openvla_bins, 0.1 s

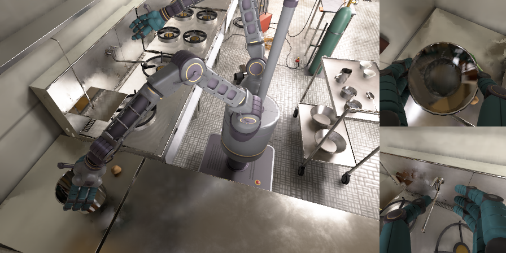R -387 -665 1535, -87 37 33, -9 -78 62, 70, tips 0 -50 232, 37 48 234, 0 48 234, -37 47 234. L -528 285 1025, -57 59 58, -18 -77 61, 174, tips 0 104 232, 37 -97 235, 0 -99 235, -37 -98 235. Camera 1995, -2 -63 -78

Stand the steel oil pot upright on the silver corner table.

128 128 128 128 128 128 88 128 128 128 128 128 128 128 128 128 128 128 128 120 143 120 128 126 127 201 128 128 128 128 128 128 128 128 128 128 128 128
